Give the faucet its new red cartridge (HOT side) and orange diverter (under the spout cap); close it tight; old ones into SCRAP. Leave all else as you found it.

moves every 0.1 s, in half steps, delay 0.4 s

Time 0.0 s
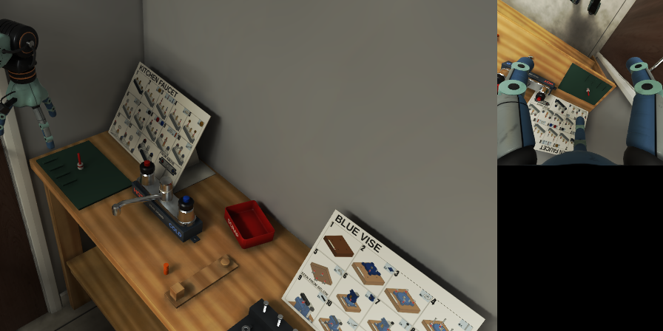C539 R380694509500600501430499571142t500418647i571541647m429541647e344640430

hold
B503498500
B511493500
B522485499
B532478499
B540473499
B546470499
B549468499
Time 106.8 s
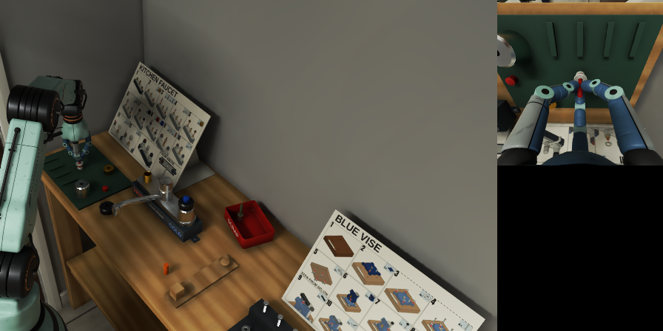C539 R384766571500600500478500598004t500490646i509505647m492504647e391667492

R533428488
R551426481
R565430474
R576440470
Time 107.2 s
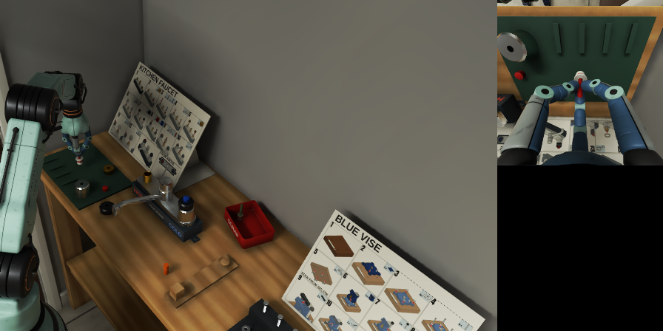C539 R385758570500600500478500598004t500490646i509505646m492504647e391665490

R584452467500500500500
R590464465
R594472463
R596482462
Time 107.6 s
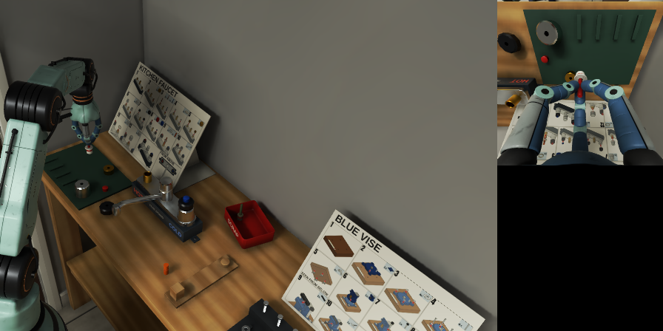C539 R397742565500600500478500598004t500490646i509505646m492504647e395659482

R594492463
R594500463
R586508467
R574518472
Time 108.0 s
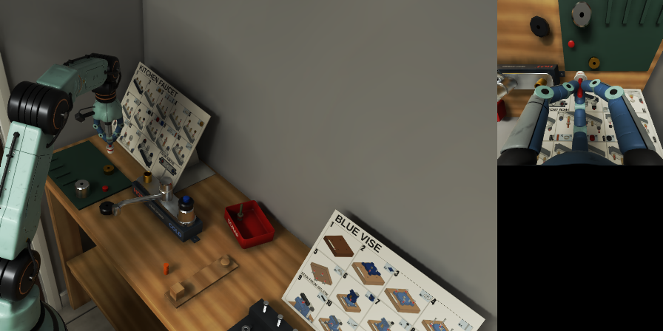C539 R417735558500600501478499598004t500490646i509505646m492504647e401654474

R559526477
R541528484
R525528491
R514524497
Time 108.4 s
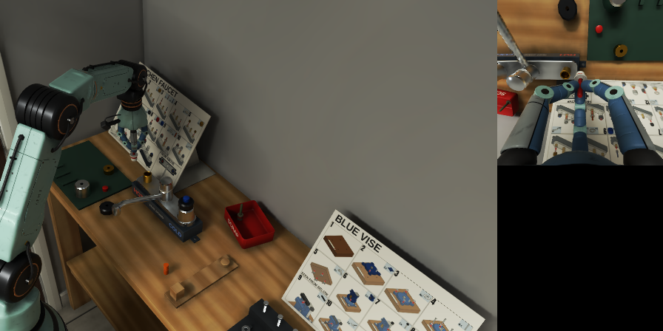C539 R437736550500600500478500598004t500490646i509505646m492504647e407653470

R504514500
hold
hold
hold
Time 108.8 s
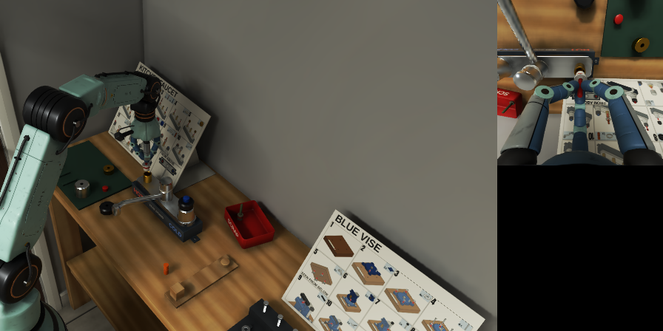C539 R446742547500600500478500598004t500490646i509505646m492504647e411655470

R500510500
R502518500
R502518500
R500514500
R500508500
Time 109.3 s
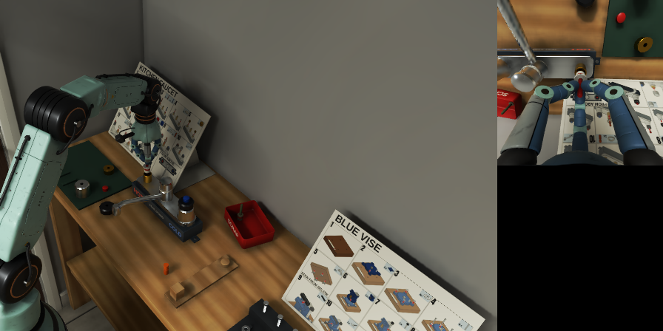C539 R446743547500600500478500598004t500490646i509505646m492504647e412655471

R500504500
hold
hold
R500508500
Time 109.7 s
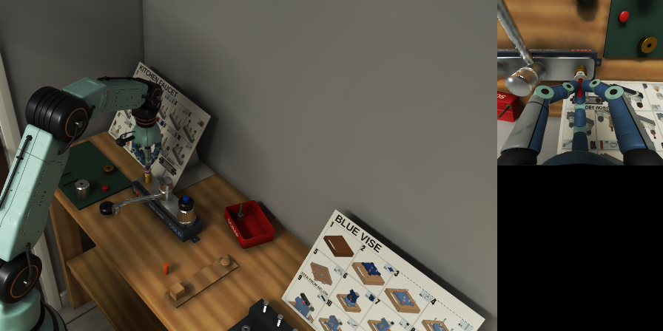C539 R446746547500600500478500598004t500490646i509505646m492504647e412656471

R498518500
R500520500
R500516500
hold
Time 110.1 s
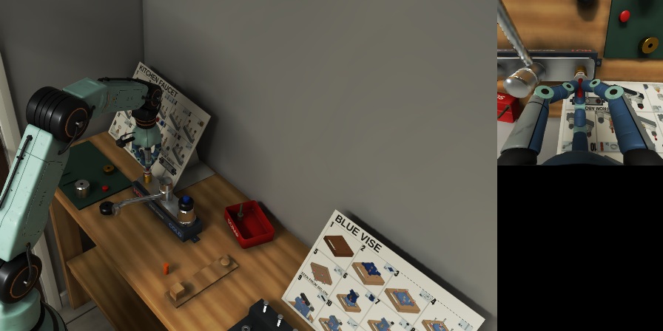C539 R446747547500600500478500598004t500490646i509505646m492504647e412656472

Rt500506497i493495496
hold
hold
Rt500503498i496498498m504498497
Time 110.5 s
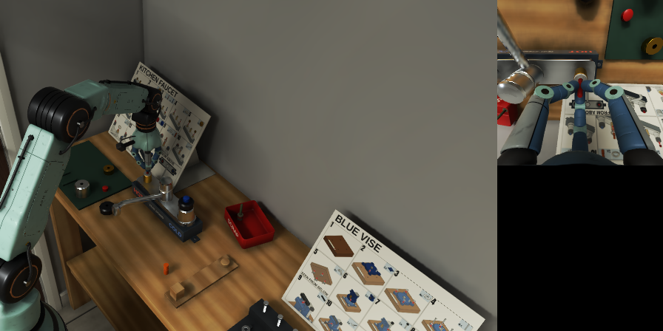C539 R446751547500600500478500598003t500490646i509505646m492504647e413656473

Rt500501500i499500500m501500500
Rt500498500i502501500m498501500
Rt500496500i504502500m496502500
Rt500489500i509505500m489506500
Rt500480500i517510500m482511500
Rt500484500i514508500m485509500
Rt500491500i509505500
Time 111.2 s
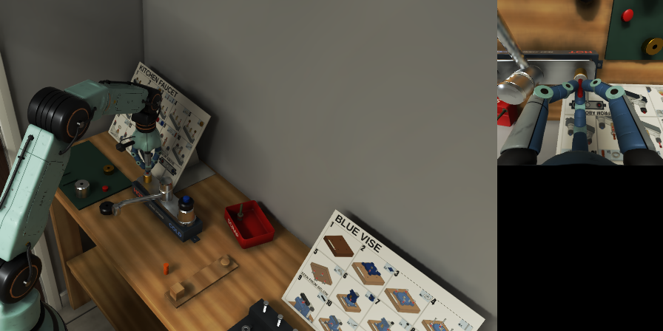C539 R446751547500600500478500598007t500489646i510506647m491505647e413656473

R500500500i503502500
hold
R500498500500496500500
R500492500500490500500
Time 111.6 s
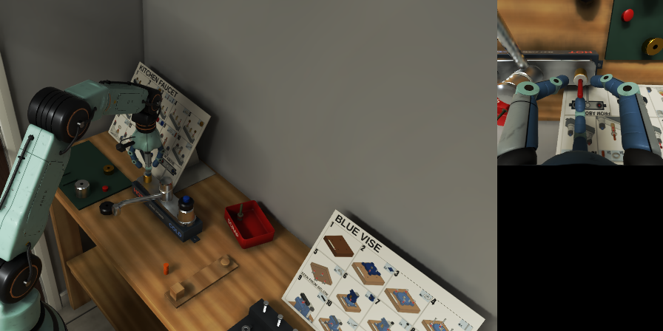C539 R446751547500600500478500598042t500470646i525514647m475514647e413656473

R500484500500480500500
R500474500500472500500
R500468500500468500500
R500462500500466502500
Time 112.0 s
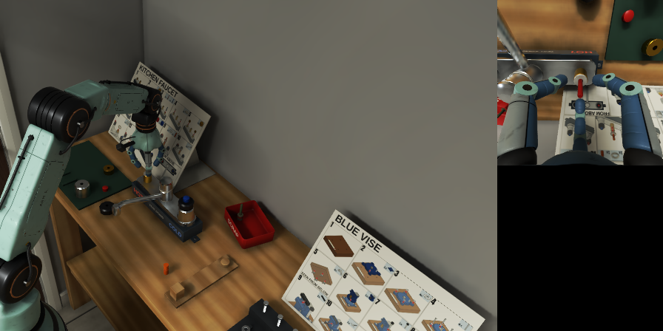C539 R446751547500600500476500597046t500469647i526515647m473516647e413656473

R492462504500466502500
R481464511500466500500
R475470515500470498500
R477480513498476500500
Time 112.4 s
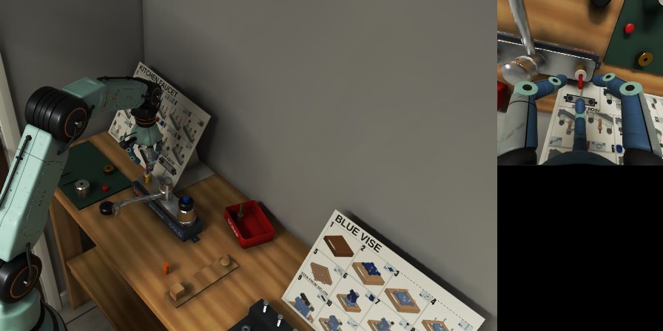C539 R446745547500600500456500590046t500469647i526515647m473516647e412655471

R484490509498484500500
R494498504500494500500
hold
R500500500
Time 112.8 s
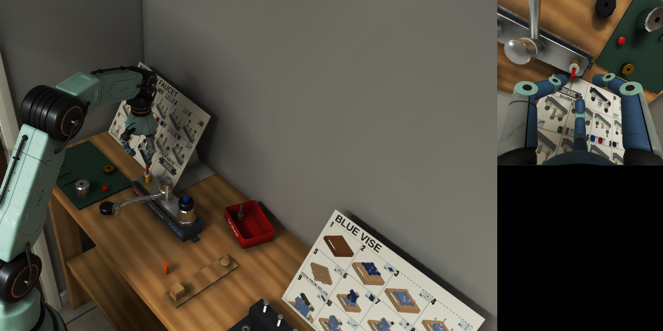C539 R442737549500600500436500577046t500469647i526515647m473516647e410654470

hold
Rt500498501i502502501m498501501
Rt500485504i513508504m488507504
Rt500470504i529517504m472516504
Rt500456500i538522500m462522500
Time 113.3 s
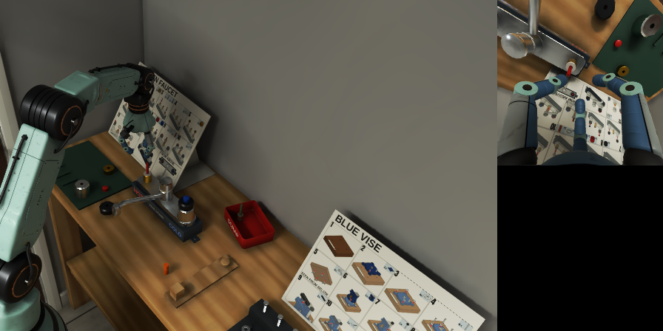C539 R440737550500600500432500573046t500469647i526515647m473516647e409654471

Rt500467497i532518496m468519496
Rt500478495
Rt500490497
hold
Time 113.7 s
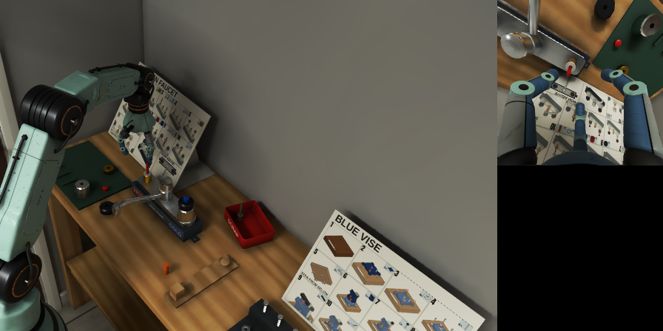C539 R440737550500600500432500573089t500447651i545526652m455526651e409654471

Rt500499499
Rt500502500i500500499m500499499
R500496500500498500500t500514500i490494500m510494500
R498488500500494500500
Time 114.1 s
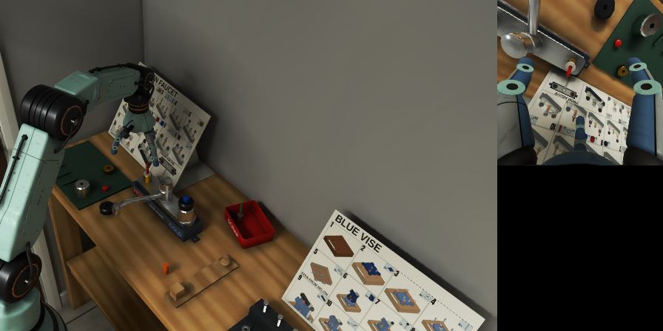C539 R440737550500600500432500573142t500418647i570540647m430541647e409654471

R492478504500490500500t500511500i490494500m510494500
R483472511500486500500t500507500i491495500m509495500
R469472520500484500500t500505500i491495500m509495500
R455478527500482500500t500505500i491495500m509495500
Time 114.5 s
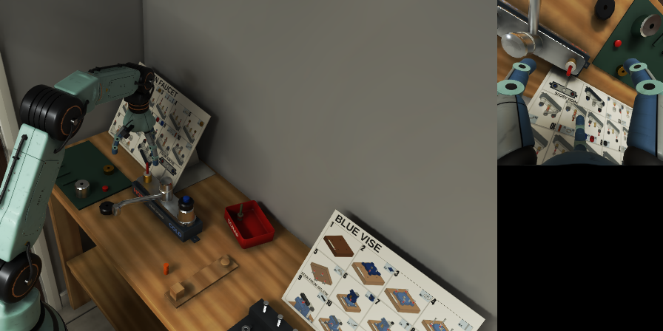C539 R440736550500600500431500573133t500426647i565537647m435537647e409654471

R442492533500482500500t500505500i491495500m509495500
R432508540500482500500t500507500i491495500m509494500
R430528542500484502500t500508500i491495500m510494500
R436544540500484502500t500509500i490494498m510494498
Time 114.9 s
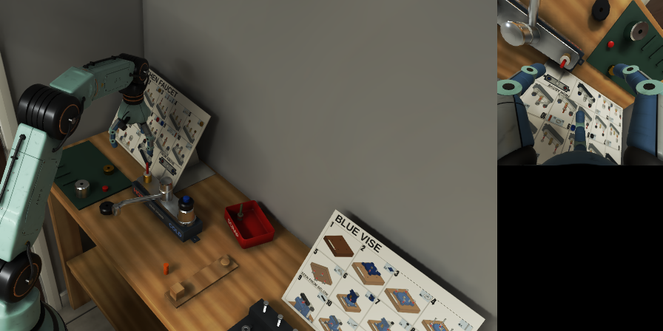C539 R435730553500600500424500565109t500436647i553531647m447531647e408654471

R446558533500482500500t500508500i490494494m510494494
R453568527502482500500t500508500i490494490m511494489
R463576520502484500500t500509499i489494488m511494488
R473580516500484502500t500511493i496498494m504498494
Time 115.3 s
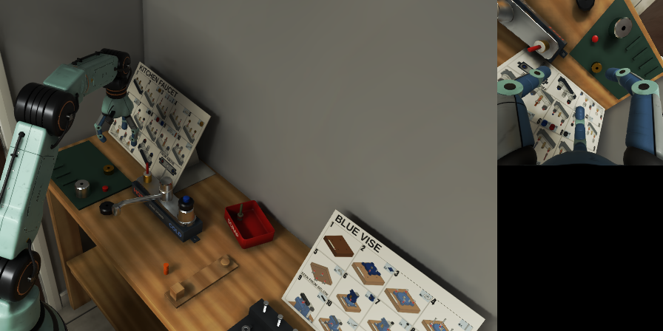C539 R421734561500600500416500554087t500444647i543525647m458524647e404656477

R483574511500482502500t500512489i497498495m503498496
R488570507500482500500t500512488i498499498
R492558504502482500500t500508497i497498497m503498497
R496548502502484500500t500502504i494497497m506497497
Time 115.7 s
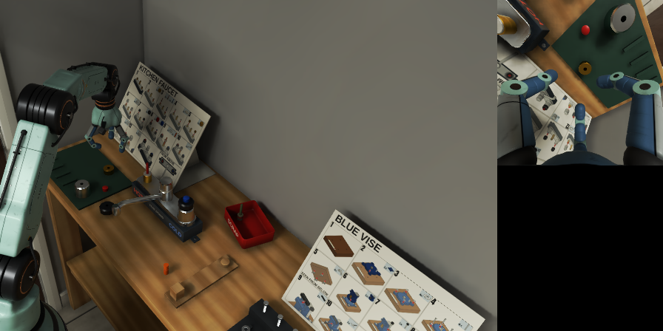C539 R411749567500600500410500543058t500455646i529517636m472516635e401661483

R500534500500486500500t500498503i499500500m500501500
R500524500500488500500t500501495i501501501m499501501
R500514500t500501496i500499500m500499500
R500506500500498500500t500501496i502501500m499500500
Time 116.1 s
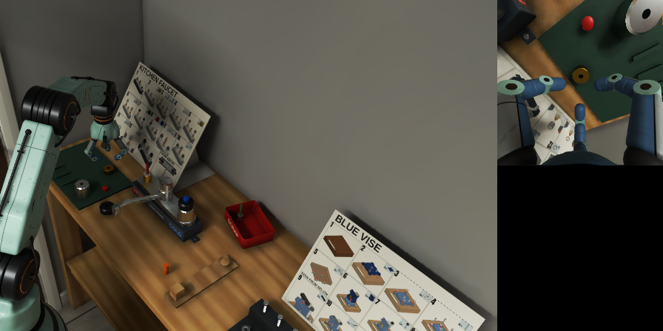C539 R409763568500600500405500530045t500468636i526515632m474515632e401666489

Rt500500499i499499499m501499499
R500500500t500501498i501501500m498501500
Ri501501501m499501501
R500508500
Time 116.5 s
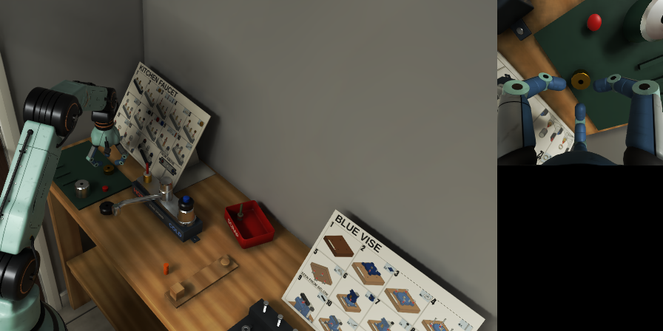C539 R409768568500600500403500523044t500468635i525514632m475514632e401667490

R498520500
R498534500
R498542500
R500538500
R500528498
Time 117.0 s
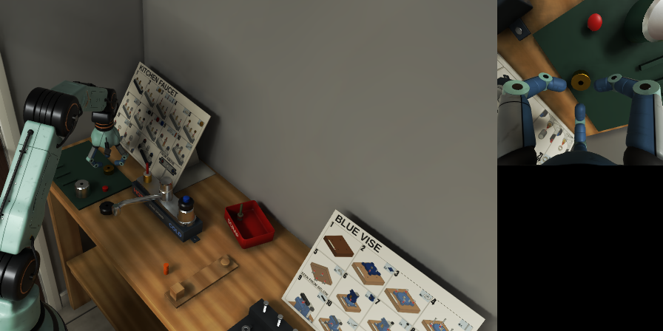C539 R409769568500600500403500523045t500469633i526515633m474515633e401668491

R500514500
R500506500
hold
hold
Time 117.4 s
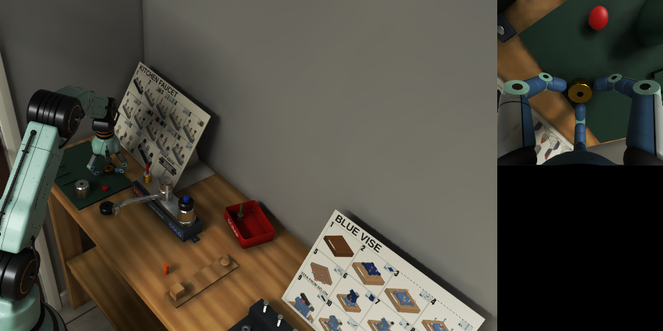C539 R409777568500600500403500523045t500469633i526515633m474515633e401671493

Rt500499500i499499500m501499500
Rt500503500i496497500m505497500
hold
Ri495497500m505497500
Rt500505500i495498500m505497500
Rt500505500i495498500m505497500
